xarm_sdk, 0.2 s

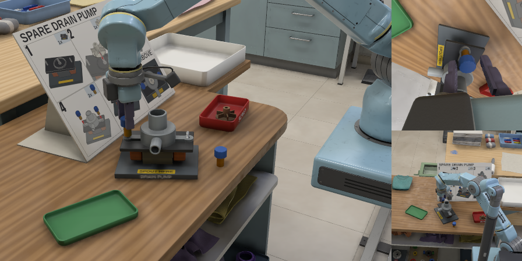R 504 440 108, 0 0 -100, 81 -59 0, 37. Camera -48 1151 547, 43 -78 -46, -87 -49 1
arm.set_servo_cartesian([503.7, 440.0, 107.6, 179.7, 0.0, 53.9])
arm.set_gripper_position(440)

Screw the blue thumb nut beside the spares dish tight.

arm.set_servo_cartesian([500.7, 432.6, 107.7, 179.9, 0.1, 80.9])
